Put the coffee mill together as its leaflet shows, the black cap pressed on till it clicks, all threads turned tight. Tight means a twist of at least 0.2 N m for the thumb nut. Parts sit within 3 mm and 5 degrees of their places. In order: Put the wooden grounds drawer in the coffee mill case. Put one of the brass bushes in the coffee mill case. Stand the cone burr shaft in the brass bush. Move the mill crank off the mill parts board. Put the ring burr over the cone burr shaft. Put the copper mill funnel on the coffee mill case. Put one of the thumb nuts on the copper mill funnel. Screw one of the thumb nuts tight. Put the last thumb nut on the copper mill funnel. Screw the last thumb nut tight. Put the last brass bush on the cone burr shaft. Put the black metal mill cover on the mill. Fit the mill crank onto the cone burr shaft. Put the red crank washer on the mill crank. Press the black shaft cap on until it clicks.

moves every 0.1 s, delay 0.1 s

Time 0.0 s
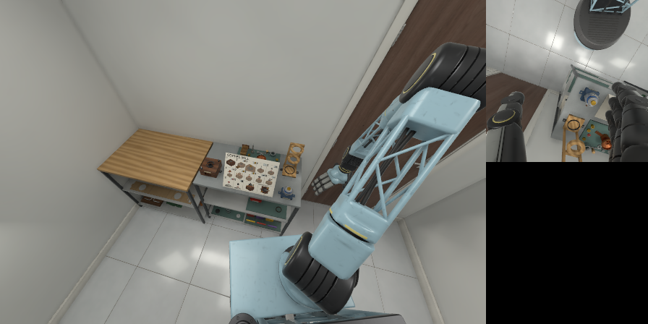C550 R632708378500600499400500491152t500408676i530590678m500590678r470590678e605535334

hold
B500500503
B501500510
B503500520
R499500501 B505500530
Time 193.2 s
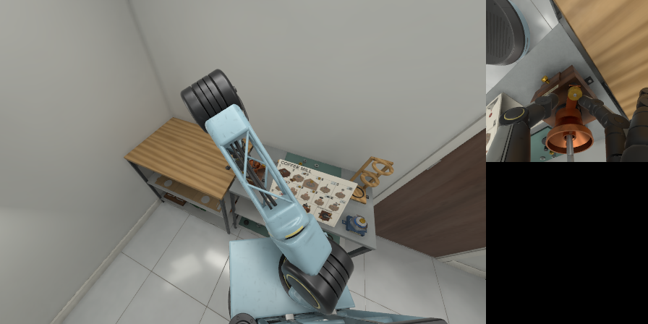C550 R505716413517598513457496590034t500473676i530625657m500530679r470625657e484551342

R494500517
R490501522
R491501519m500502500
R492499506m500504501
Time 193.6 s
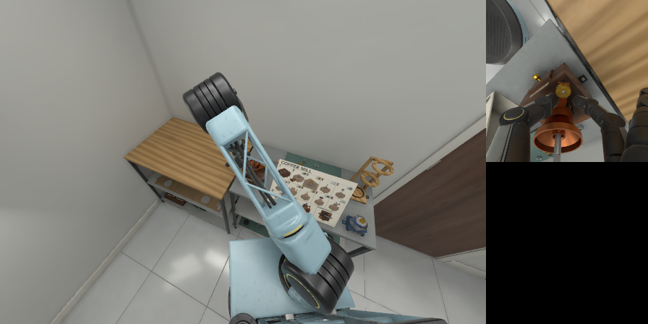C550 R503717419517598512457497590025t500472676i530625657m500521677r470625657e484554344

R491499493m500504501
R487499489
R483500491t500504499
R481500498t500506498m500501500
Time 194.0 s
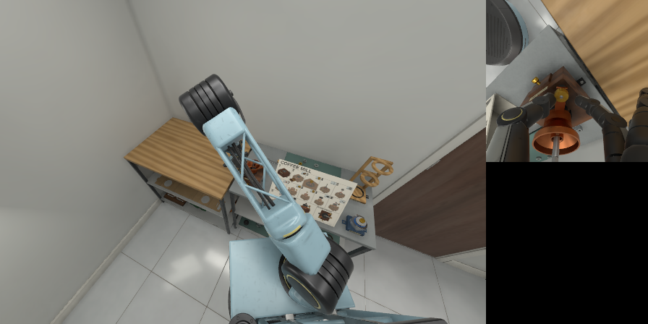C550 R499717418517598512456496590034t500467677i530625657m500525678r470625657e481554343

R484500501t500508498
R494499494t500510498
R504500487500499500500t500511498
R508500490499496502500t500508498
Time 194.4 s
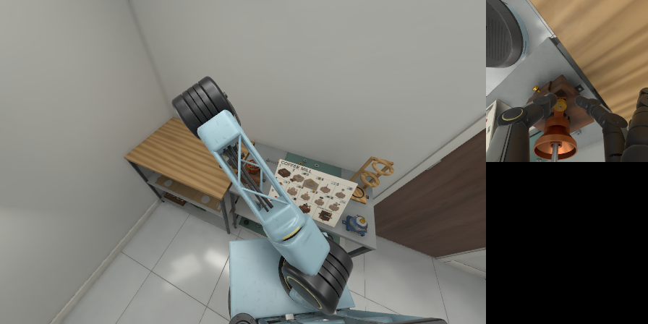C550 R496717415517598512457496590030t500472676i530625657m500525678r470625657e479555340

R506501497498492503500t500501500e519492509
R507502503496487506500t500497501e529492517
R508502504494482508500t500496501e539492524
R510502505494480509500e543493525
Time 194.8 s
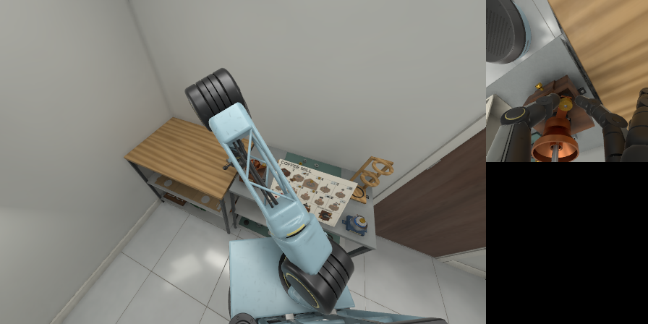C550 R498717414510599510444497583027t500475676i530625657m500525678r470625657e486551344

R509502505494481509500e539496522
R505501503496487507500e532498517
R503500501497493504500e524497512
R502500500
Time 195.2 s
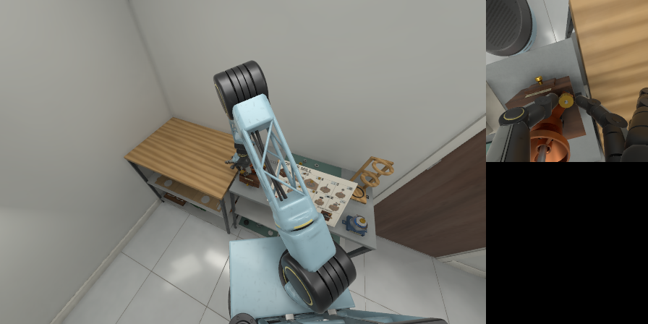C550 R500718415498600504426496567029t500473676i530625657m500525678r470625657e501549352

hold
hold
hold
Rt500502500m500498500
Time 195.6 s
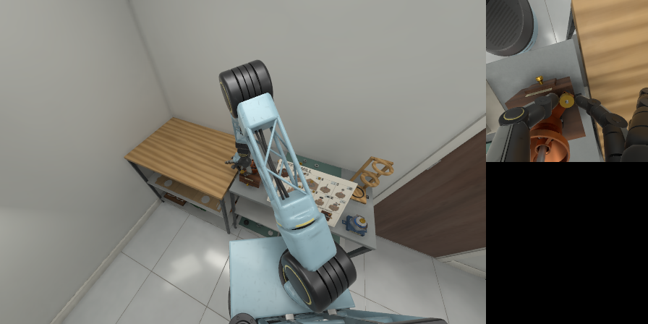C550 R501718415497600503425496567029t500473676i530625657m500525678r470625657e504549354

R500500500500501500500t500505500m500495500
hold
R500500500500501500500t500505500m500495500
R500500500500502500500t500501500m500499500
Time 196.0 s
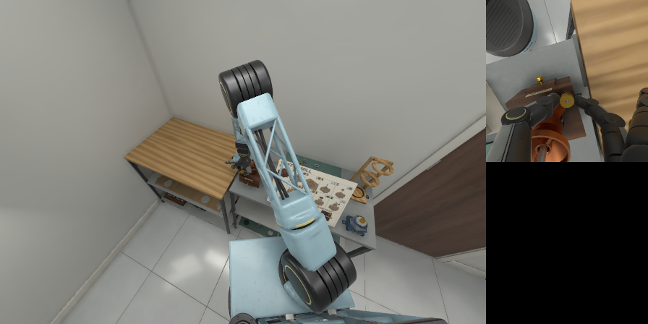C550 R501718415497600503426496567023t500476676i530625657m500522678r470625657e504550354

Rt500508497i500498502m500488495r500497503
R500500500500502500500t500515494i500494505m500476490r500493506
R500500500500504500500t500521491i500492507m500469485r500493506
R500499500500514500500i500492506m500470486r500492506
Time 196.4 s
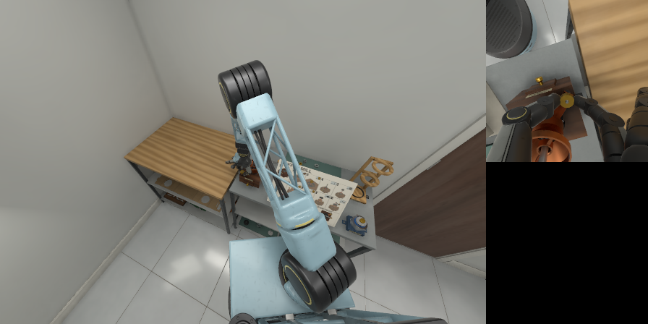C550 R501719415497600503428496570019t500477676i530621660m500520677r470620661e503550354

R501499500500526500500i500492506m500470486r500492506
R501499500500534500500t500520492i500492506r500492506
R500499500500536500500i500492505r500492505
R500500500500534500500i500492505r500492505
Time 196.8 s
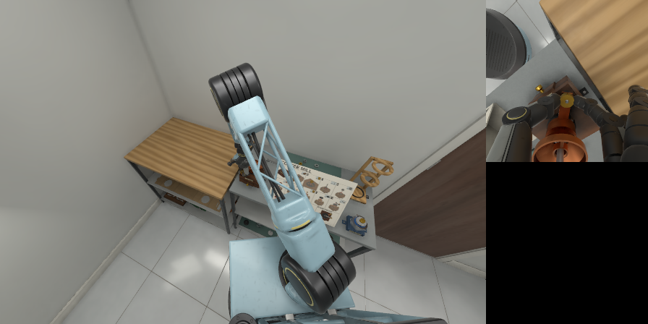C550 R501718415499600503461496592019t500478675i530612667m500520677r470611668e498551352

R500500500501530500500i500493504r500492505e478507491
R500499500501519500500i500493504r500492505
hold
R501500501i500494503r500496502
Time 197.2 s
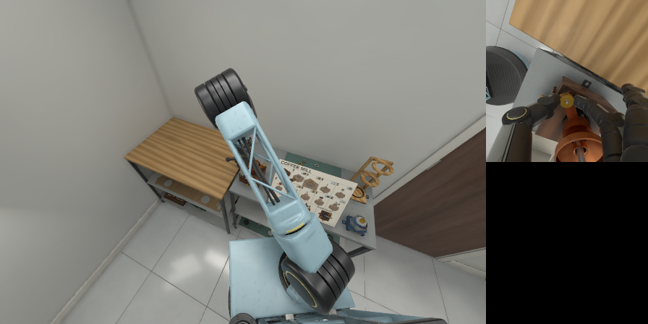C550 R501718415500600504496496600019t500478675i530603673m500519677r470602674e490553349

hold
Rt500516494i500498501m500477490
Rt500505498i500501499m500492497r500501500
R500499501t500499500i500503499m500500501
Rm500501500
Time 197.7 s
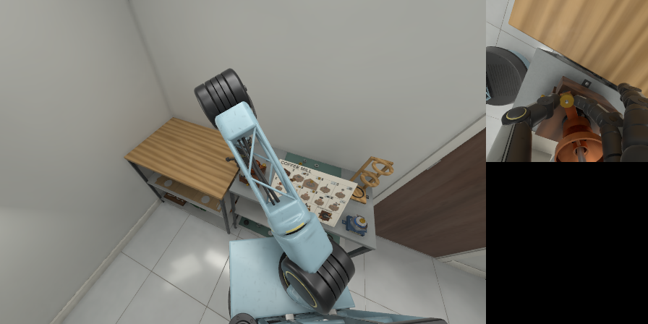C550 R501719415500600504496496600020t500476676i530599675m500520678r470600675e490553348

hold
Rt500500499m500501499
Rt500498500i500499500m500503500
Rm500503500
Rt500498500m500502500
hold
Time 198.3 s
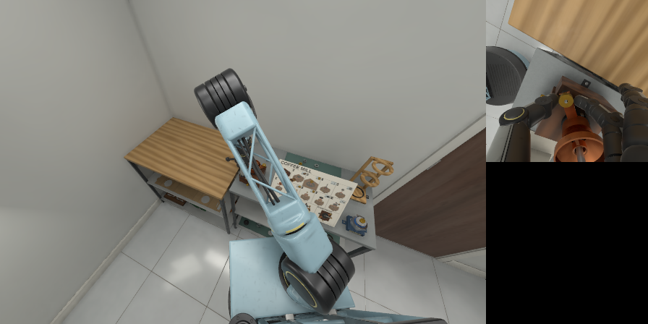C550 R501718415500600505496495600027t500473676i530600674m500524678r470600675e490553348

Rt500500499
Rt500501500i500511493m500501500r500511493
R501499499499498500500t500501500i500516490r500512492
R501500500500485500500t500500501i500516489m500502500r500513491
R500500500500470500500i500513490r500513490
R500500500500461500500t500499500i500509493r500513490
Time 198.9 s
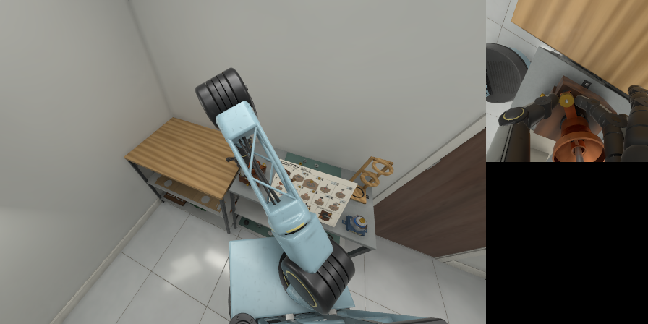C550 R501718415500600504487496599028t500473676i530614665m500525678r470611668e492552349

R500500500500459500500i500507495
R500500500500464500500
R500499500500472500500i500501499r500502498e515497506
R500499500500485500500
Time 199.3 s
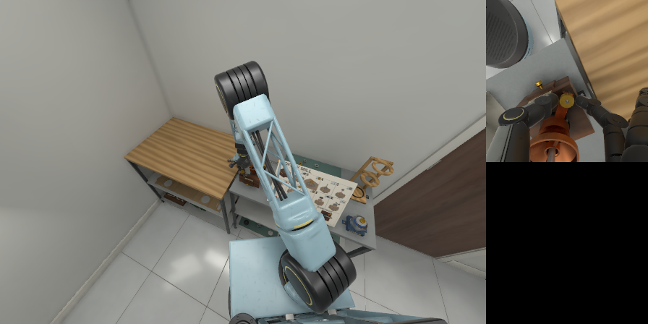C550 R501719415498600503435496576030t500472676i530624657m500526678r470623658e502550353

R500500500500495500500i500502498r500501499
hold
hold
R500500500500501500500t500501500i500502498m500499500
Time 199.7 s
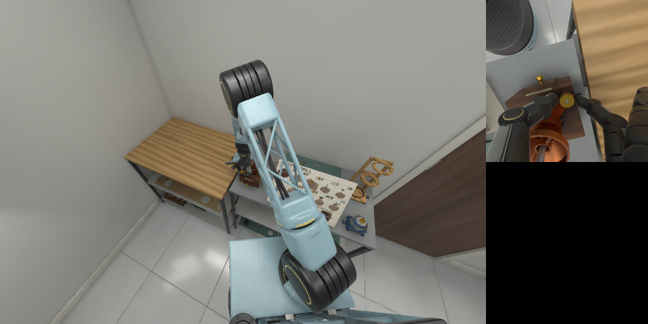C550 R501719415497600503425496566030t500472676i530622659m500526678r470625657e504549354

R500500500500502500500t500505500m500496500
Rm500492500
R500500500500501500500t500505500m500496500
R500500499500502500500t500499500m500496500
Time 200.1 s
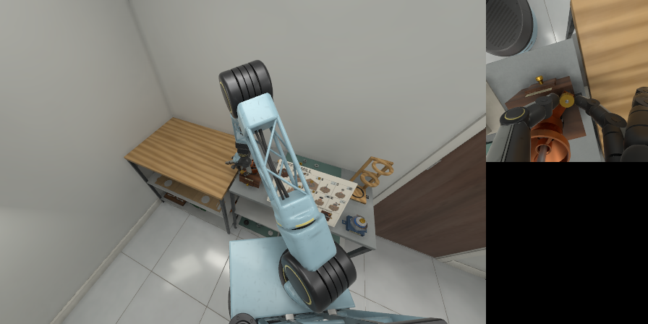C550 R501719415497600503426496567024t500475676i530622660m500522678r470625657e504550354

Rt500507498i500502498m500490497r500497502
R500500500500502500500t500515494i500498501m500479491r500493506
R500500500500504500500t500521491i500494505m500470485r500493506
R500499500500512500500i500493506r500492506
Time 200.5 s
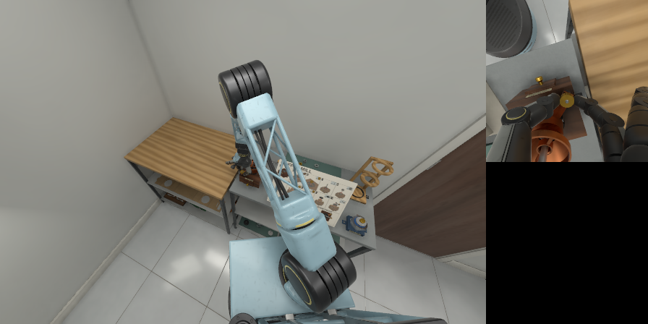C550 R501719415498600503428496569020t500477676i530620661m500520678r470622659e503550354

R500499499500522500500t500520492i500494504m500470486r500492506
R500499499500528500500i500495504r500492506
R500499500500531500500i500495503r500492505
R500499500500531500500i500494504r500492505e479506491
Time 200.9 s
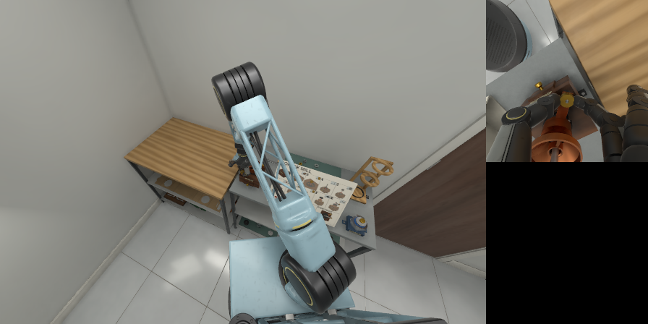C550 R501719415499600504450496586019t500477675i530611668m500519677r470612667e499551352

R500499500500527500500r500492505
R500500500500516500500t500518493i500495503m500474488r500492505
R500500500500506500500t500519493i500497501m500472488r500492504
Rt500520492i500498501m500471487
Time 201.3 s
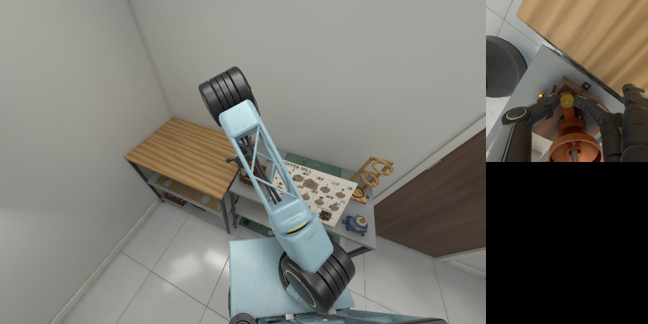C550 R501718415500600504484496599019t500477675i530605672m500519677r470603673e492552349

Ri500498501
Rt500515495i500497501m500477491r500498501
Rt500505498i500499500m500492497r500501500
Rt500499500i500501499m500500501
Rm500501500
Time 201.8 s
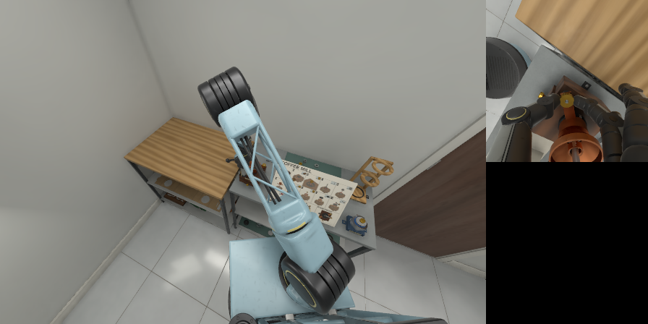C550 R501718415500600504485496599020t500477675i530601674m500520677r470597675e492552349

Rt500499500
Ri500501500m500501499
Rt500497500m500502500
Rm500503500
Rt500497500
Rt500499500i500508495m500502500r500510494
Rt500499500i500514491m500502500r500516490
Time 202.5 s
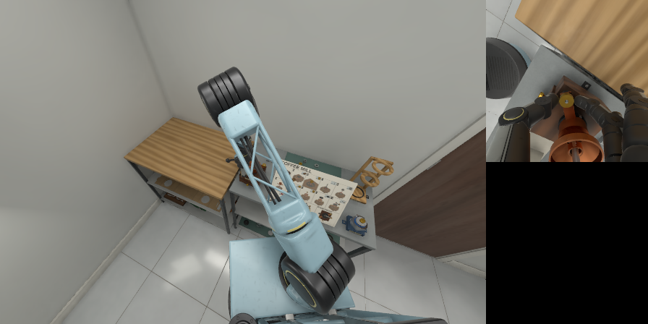C550 R501718415500600504485496599028t500473676i530603673m500524678r470598675e492553349

Ri500514490r500516490
Ri500511491r500516489
Ri500505496r500512491
Rr500508493
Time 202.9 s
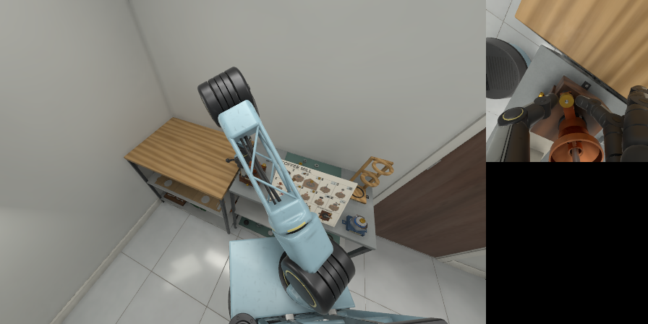C550 R501718415500600504485496599031t500472676i530615665m500526678r470616664e492553349

R500499500500499500500i500509492r500504496
R500499500500493500500t500503499i500505495m500496499r500501499
R500500500500487500500t500501500i500505496m500500501r500503497
R501500501500486500500t500502500i500503497m500497500r500503497
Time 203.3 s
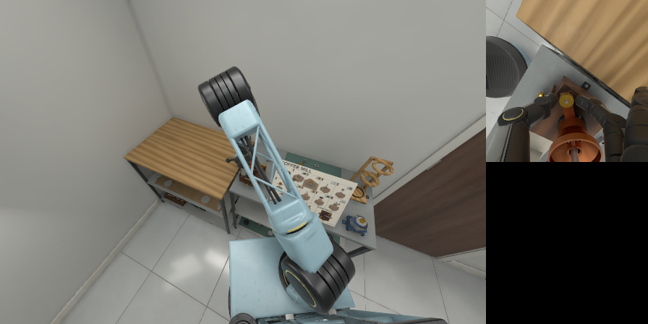C550 R501718415500600504481496598030t500472675i530620661m500525678r470621661e492552349

R500500500500488500500t500499501i500505496m500501501r500505496
Ri500505496m500501500
R500500500500498500500
Ri500503497r500501499
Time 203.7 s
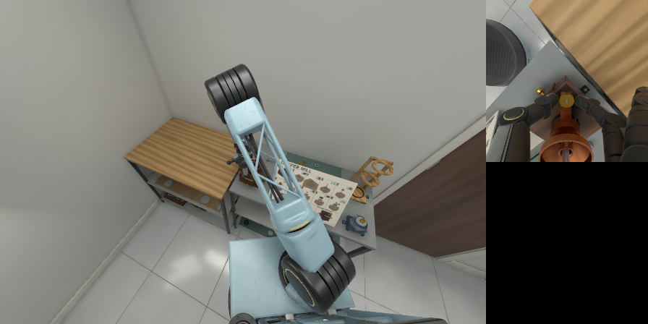C550 R501718415499600504466496594029t500473676i530622659m500524678r470623658e495551351

Ri500501499
Rt500502500m500498500
Rt500506500m500495500
hold
R500500500500501500500t500506500m500495500
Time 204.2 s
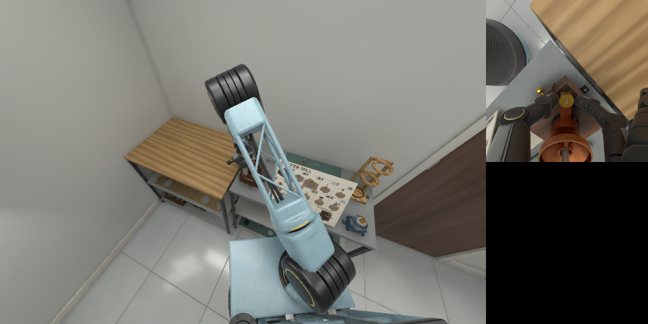C550 R501718415499600504465496594027t500474676i530625657m500524678r470625657e496551351

Rt500500499m500495500
Rt500506498i500499501m500493498r500499501
R500500500500501500500t500513495i500494505m500482493r500495504e498500499
Rt500521492i500493506m500473487r500493506e498500499
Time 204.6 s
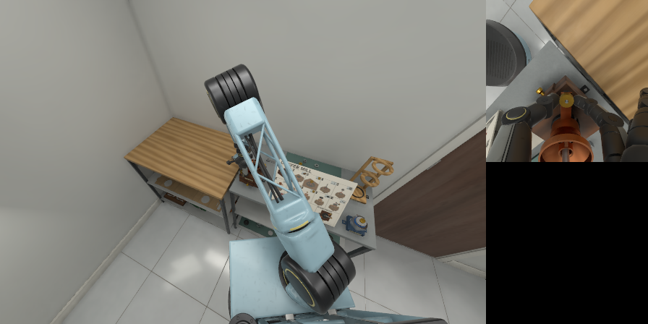C550 R501718415499600504466496594022t500475676i530625657m500520679r470624657e495551351

R500500500500502500500t500521492i500493506m500473487r500493506
R500499500500508500500i500492506m500472487r500492506
R500499500500515500500i500492506r500492506
R501499500500518500500i500492506r500492506
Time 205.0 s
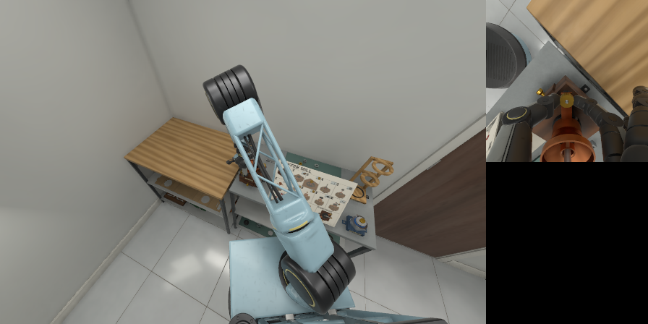C550 R501718415499600504471496596019t500477676i530617664m500519678r470617664e494552350

R501499500500519500500i500492505r500492505e487504494
R501500500500519500500i500492505m500473488r500492505
R500500500501517500500
R498499500501510500500i500494503m500474488r500494503
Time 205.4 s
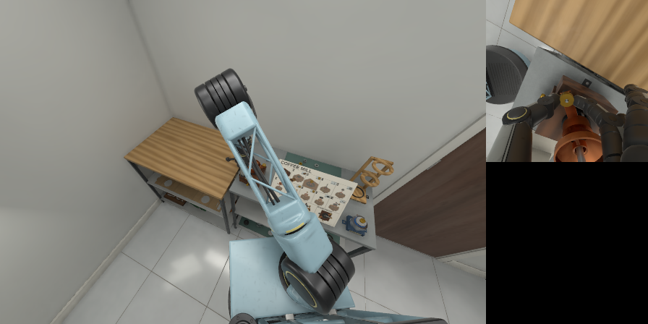C550 R501718415501600504499496600018t500477676i530606671m500519678r470606671e489554348

R498499501500504500500
Rt500518493i500495502m500475489r500496502
Ri500495502r500496502
Rt500514495i500497501m500481492
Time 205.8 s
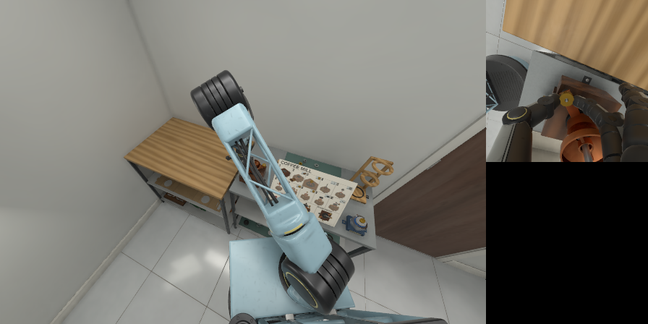C550 R501718415501600504508496600018t500477676i530599674m500518678r470600674e487554347

Rt500505499i500501500m500493498r500499500
Rt500499500i500503499m500501500r500502499
hold
Rm500501500
R499500500t500500499
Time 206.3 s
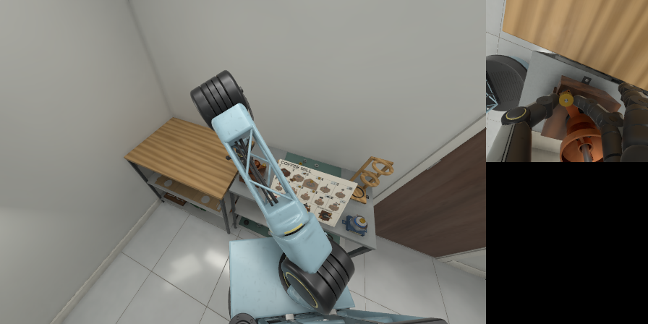C550 R501718415501600504508496600022t500475676i530600674m500520678r470600674e487554347

Rt500498499m500503499
Rt500496499i500508495m500506500r500508495
Rt500496499i500516490m500506500r500516490
Rt500497500i500516490r500516490
Rt500499500i500515489r500515489
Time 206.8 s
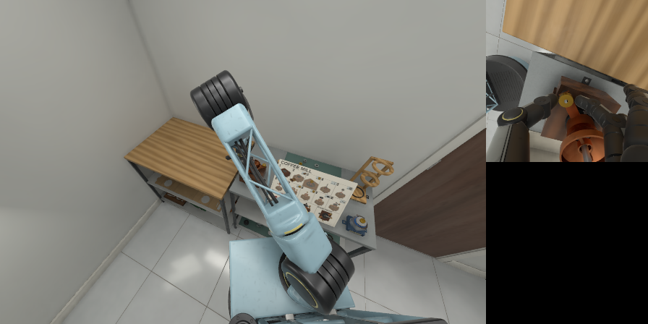C550 R501718415501600504508496600031t500471675i530611668m500526678r470611668e487554347

Rt500501500i500510492r500510492
Ri500507494r500507494
hold
Ri500502498r500502498
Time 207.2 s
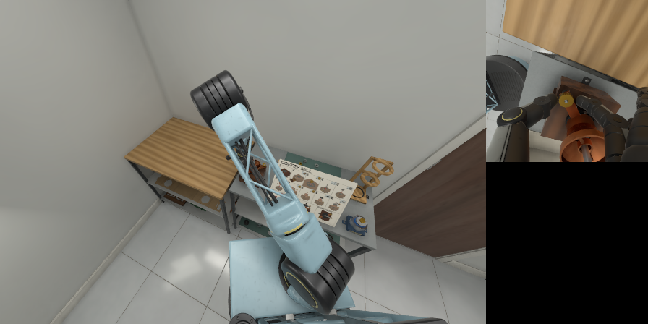C550 R501718415501600504508496600032t500471675i530623658m500527678r470623658e487554347

Rt500497500m500503500
R500497500t500496500i500501499m500504500
R500493500
R501482500500499500500
R502470500500498500500e501482484
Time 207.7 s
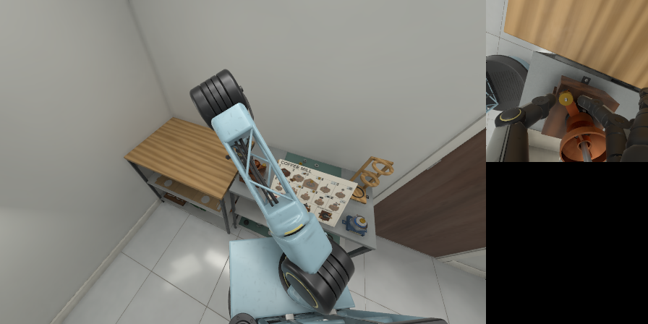C550 R501716415501600504508496600039t500468675i530624657m500530678r470624657e487553347

R505459502500496500500e505476481
R511454506500494500500e511474482
R521456512500493500500e518477488
R531463517499492500500e522483497
